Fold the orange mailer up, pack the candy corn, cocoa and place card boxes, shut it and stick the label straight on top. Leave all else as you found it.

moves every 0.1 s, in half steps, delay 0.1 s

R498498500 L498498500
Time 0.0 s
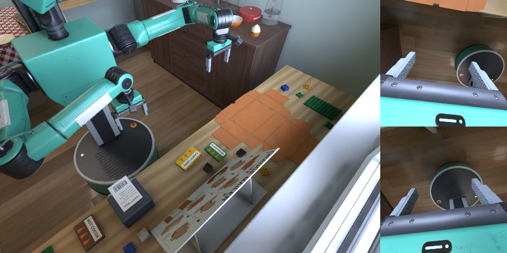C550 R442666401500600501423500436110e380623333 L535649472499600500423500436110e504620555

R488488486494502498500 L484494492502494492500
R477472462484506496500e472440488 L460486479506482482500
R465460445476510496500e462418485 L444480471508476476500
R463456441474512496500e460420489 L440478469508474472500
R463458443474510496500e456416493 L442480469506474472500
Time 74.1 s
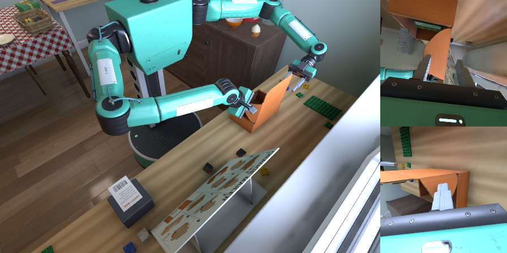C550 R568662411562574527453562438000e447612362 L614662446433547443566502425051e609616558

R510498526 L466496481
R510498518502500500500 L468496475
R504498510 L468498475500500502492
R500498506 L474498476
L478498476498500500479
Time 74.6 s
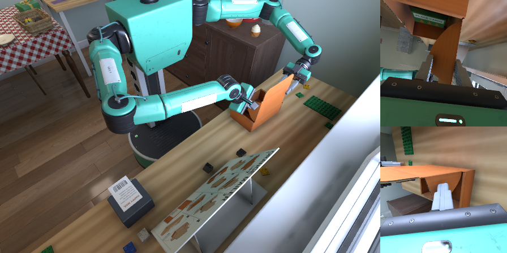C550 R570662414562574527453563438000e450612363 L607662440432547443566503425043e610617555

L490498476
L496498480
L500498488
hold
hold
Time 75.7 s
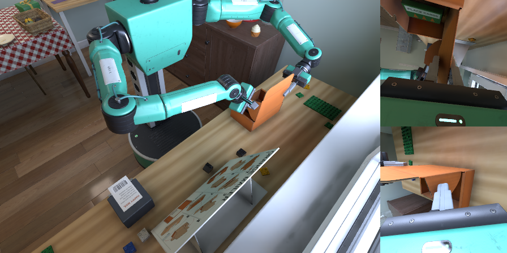C550 R570662415562574528453563438000e450612363 L606662436432546443566502425013e610618552

L496498500500500498494
hold
hold
hold
R508498510 L492498508490498490500
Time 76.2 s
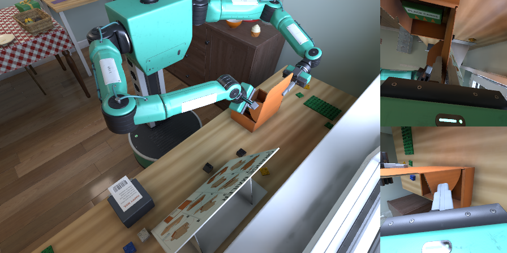C550 R570662415562574528453563438000e450612363 L606662436432547443565502424008e610618552

R514500520498498500500 L484498516478498482500
R499508532494498496500 L480500522474498478500
R481516538492500492500 L478502520472500476500
R474520532492500492500 L478502518472500476500
R478520524494500494500 L480504518472500476500
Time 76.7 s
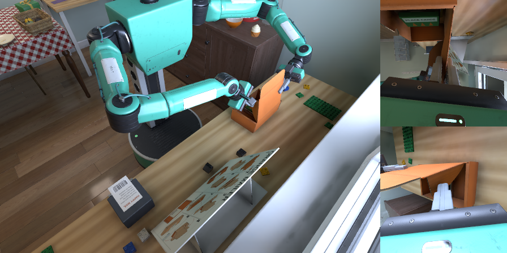C550 R569665422564573524455561435000e452613363 L602663440442545432563473428008e607619564

R484520518494500494500 L482508518472500476500
R486520516494500494500 L482510518472500476500
R486522516494498496500 L482510518472500476500
R486522514494500496500 L482512518474500476500
R486524510496500496500 L482514516474502478500
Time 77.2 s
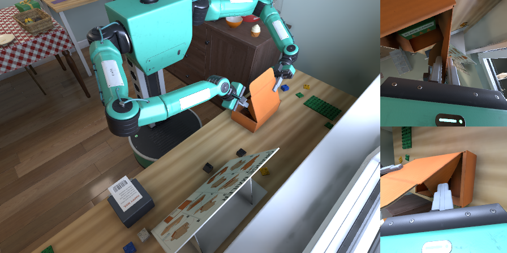C550 R565670426567571520458560432000e451617363 L598666445452539421554442439008e603620575

R486524506496500494500 L484514516474502478500
R488526506494500494500 L484518516472500476500
R488522506494500496500 L486518514474500478500
R480510494e484506496 L490512508484500486500
R472500480e472490490
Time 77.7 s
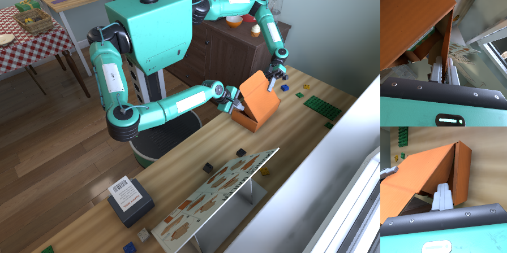C550 R562676426570569518460558429000e448623363 L595670448459529414541421454008e600622581

R478496482500500498500
L498498500
R498498498
hold
R498492500
